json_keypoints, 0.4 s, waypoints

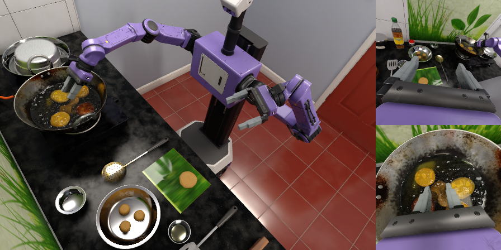R 796 -202 228, 71 4 -71, 6 -100 0, 38. L 444 364 419, 84 -38 -38, -36 -92 11, 94. Camera 954 605 1033, -45 -39 -80, -75 65 12
{"right": {"points": [711.0, -207.2, 313.0, 793.8, -173.4, 228.0, 797.4, -230.9, 228.2]}, "left": {"points": [342.6, 409.3, 464.1, 423.2, 311.0, 425.4, 464.8, 416.4, 412.4]}}

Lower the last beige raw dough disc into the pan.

{"right": {"points": [644.9, -176.2, 371.7, 727.5, -138.5, 286.7, 731.7, -203.6, 286.9]}, "left": {"points": [342.1, 409.2, 464.8, 422.8, 310.9, 426.2, 464.3, 416.3, 413.1]}}
